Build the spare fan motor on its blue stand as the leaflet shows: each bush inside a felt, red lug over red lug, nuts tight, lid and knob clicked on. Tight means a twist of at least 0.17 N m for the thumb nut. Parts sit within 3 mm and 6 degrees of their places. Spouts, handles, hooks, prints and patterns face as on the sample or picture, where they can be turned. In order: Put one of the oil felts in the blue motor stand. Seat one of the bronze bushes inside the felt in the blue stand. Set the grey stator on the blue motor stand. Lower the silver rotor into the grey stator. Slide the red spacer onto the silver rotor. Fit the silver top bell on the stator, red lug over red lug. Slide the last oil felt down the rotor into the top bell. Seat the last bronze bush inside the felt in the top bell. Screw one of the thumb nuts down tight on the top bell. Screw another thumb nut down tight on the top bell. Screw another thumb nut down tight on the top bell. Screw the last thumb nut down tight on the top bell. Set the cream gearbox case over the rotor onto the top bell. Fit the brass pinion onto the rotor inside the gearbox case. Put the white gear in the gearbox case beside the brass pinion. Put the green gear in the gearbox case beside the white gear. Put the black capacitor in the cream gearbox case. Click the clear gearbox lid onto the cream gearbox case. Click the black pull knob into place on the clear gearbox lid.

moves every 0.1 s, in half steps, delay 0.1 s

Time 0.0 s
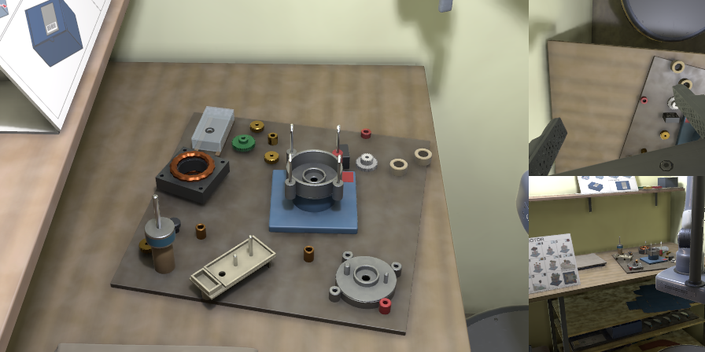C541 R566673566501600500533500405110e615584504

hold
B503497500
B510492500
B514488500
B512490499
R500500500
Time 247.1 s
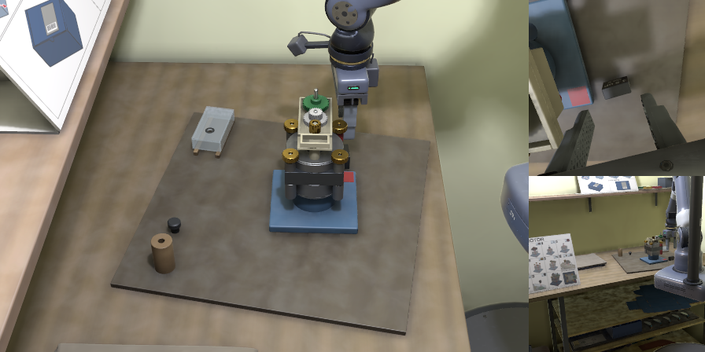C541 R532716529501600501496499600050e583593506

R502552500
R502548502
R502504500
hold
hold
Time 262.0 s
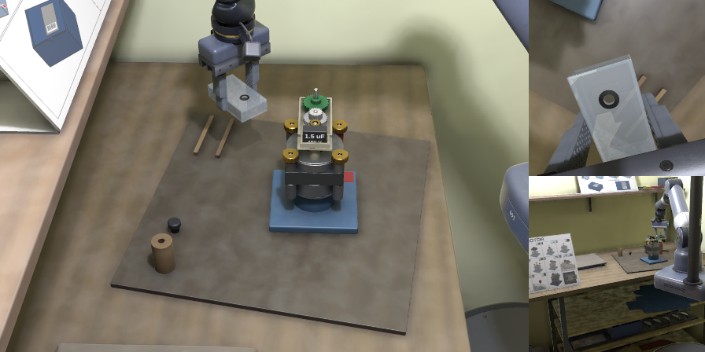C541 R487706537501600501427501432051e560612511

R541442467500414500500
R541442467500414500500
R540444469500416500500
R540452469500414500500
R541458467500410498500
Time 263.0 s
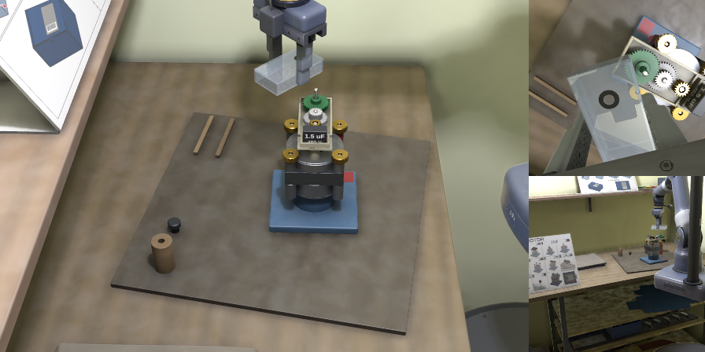C541 R509682519501600500573500431051e584591499

R538502469500418500500
R530510475500434498500
R521518484500454498500
R511526493500476500500
R504528498
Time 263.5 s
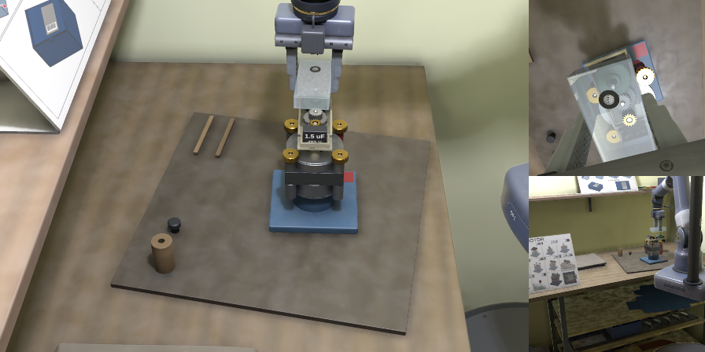C541 R517684512501600501600499491051e591588496

R502520500
R500506500
hold
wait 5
R500500502
hold
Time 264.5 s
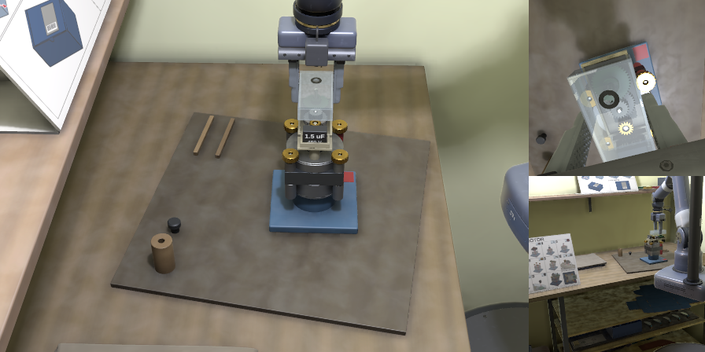C541 R518688512501600501600499494051e590588496

hold
hold
R502502498500498500500
R502506498
R502508498
R502510500
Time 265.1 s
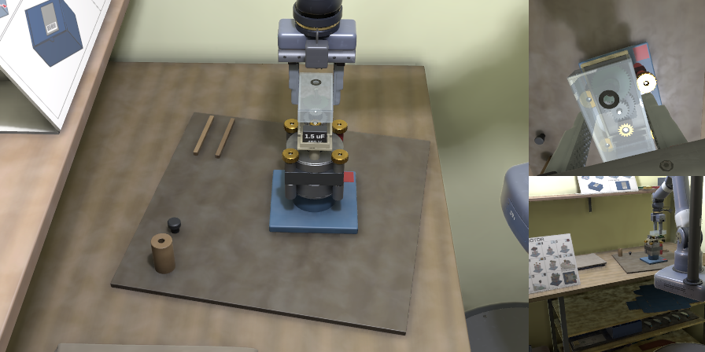C541 R518689511501600501600499495051e589588496

R500510500
R500510500
R500510500
R502510500
R502510502
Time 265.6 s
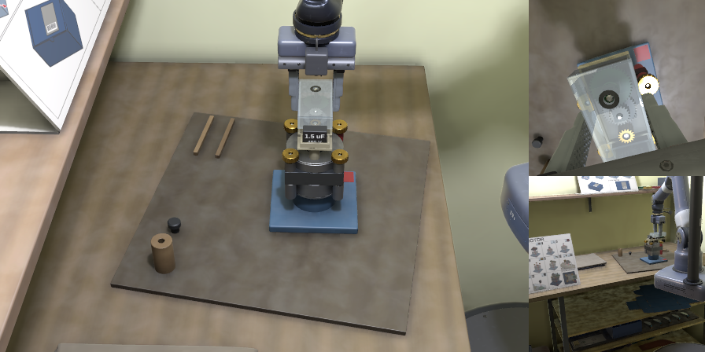C541 R518692511501600501600499495051e588589496

R500510502
R500510500
R502510500
R502510500
R502514500
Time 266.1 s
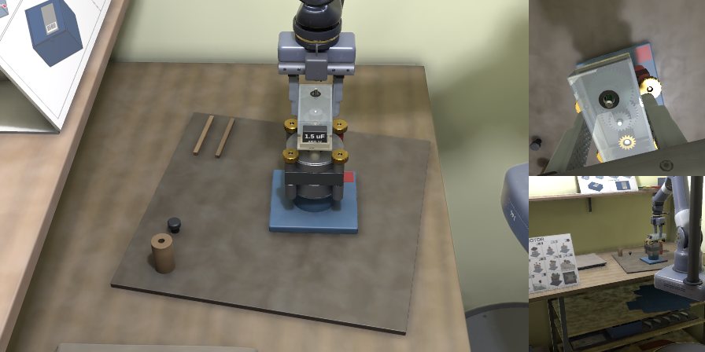C541 R518694511501600500600499495051e587589496

R502518498
R502522498
R502524498
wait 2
R500518500
R500512500
R500506500
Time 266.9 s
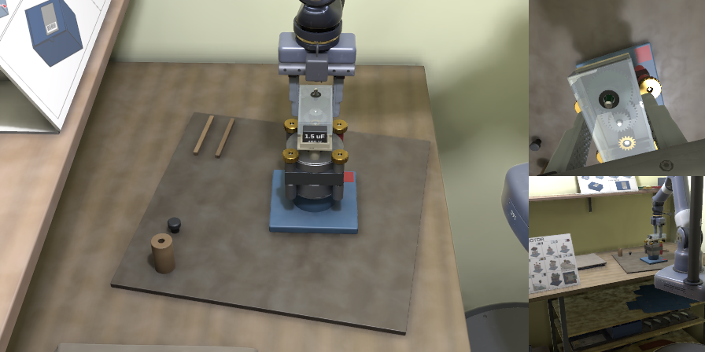C541 R518695511501600500600499495051e587590496

R502500500
R502498500
R500496500
hold
hold
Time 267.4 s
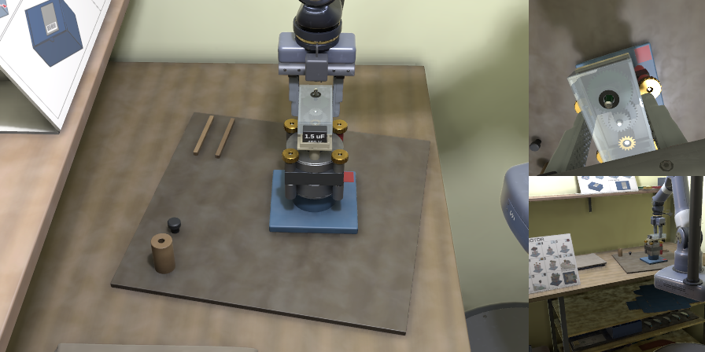C541 R518695511501600500600499495051e587590496

R502498500
R502500500500500500513
hold
hold
hold
hold
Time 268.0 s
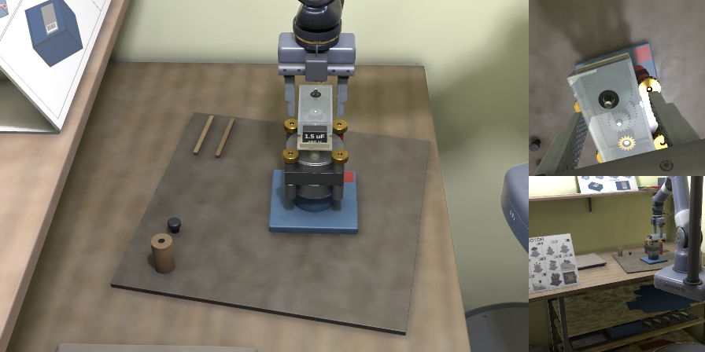C541 R518695511501600500600499495064e587590496

hold
R500482500
R498466500
R490462495
R473470488500502500500
R444484477500504500500
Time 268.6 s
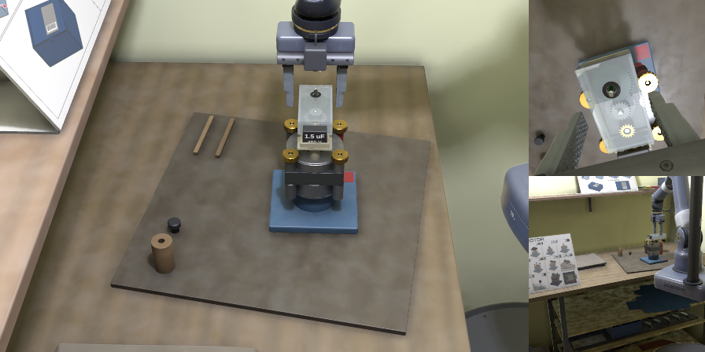C541 R517689511501600501600499495064e589589496

R415496465500506500473
R394506455500506500500
R386512451498506500500
R384518451498508502500
R388522453500508502500
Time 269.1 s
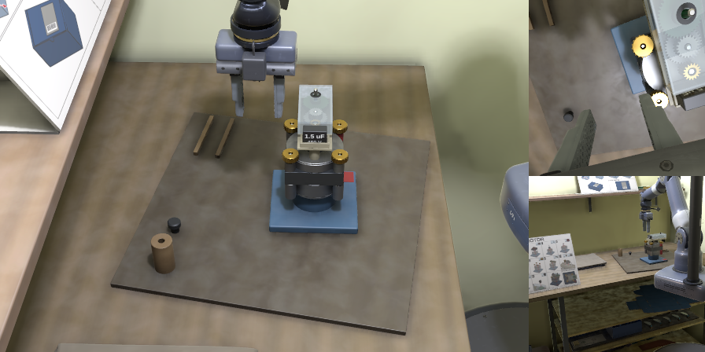C541 R493688501502600500599498490042e571598494

R412522453500506502500
R436524455500506502500
R449530466500506502500
R450546478
R453576492
